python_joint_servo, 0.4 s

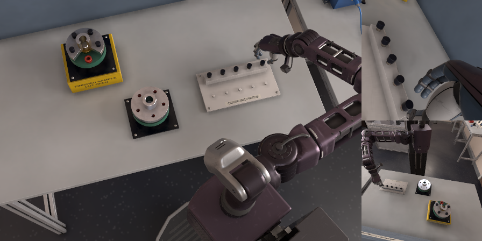R joints 76 104 -95 108 96 -35 -14, 363 -447 930, 0 0 -100, 98 22 0, 25, tips 13 21 104, 20 58 105, 5 58 105, -8 34 55, -17 33 50. Torso joints 671. Base. Camera -19 200 2195, 28 -23 -93, -62 -78 0
arm.servo_j([1.328, 1.820, -1.652, 1.890, 1.676, -0.613, -0.239])
arm.gripper.move(0.025)
arm.move_thumb(0.013, 0.021, 0.104)
arm.move_index(0.020, 0.058, 0.105)
arm.move_middle(0.005, 0.058, 0.105)
arm.move_ring(-0.008, 0.034, 0.055)
arm.move_little(-0.017, 0.033, 0.050)
torso.move(0.671)
base.move(0.000, 0.000, 0.000)

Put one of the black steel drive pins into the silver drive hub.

arm.servo_j([1.296, 1.790, -1.710, 1.864, 1.669, -0.525, -0.252])
arm.gripper.move(0.017)
arm.move_thumb(0.013, 0.027, 0.103)
arm.move_index(0.020, 0.055, 0.105)
arm.move_middle(0.005, 0.054, 0.104)
arm.move_ring(-0.008, 0.034, 0.054)
arm.move_little(-0.017, 0.033, 0.049)
